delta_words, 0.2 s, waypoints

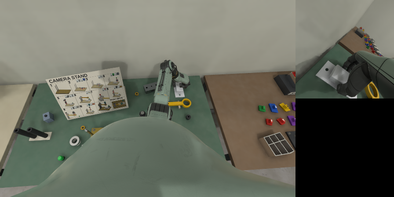R 239 850 589, 0 100 0, 100 0 5, 48, tips 20 21 149, 31 89 150, 8 89 150, -13 49 80. Base. Camera 882, 0 87 49, 100 0 0

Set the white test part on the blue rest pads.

R right 0 ccw 1 close 16t500506499i500498500m500498500r500500499 B500500500
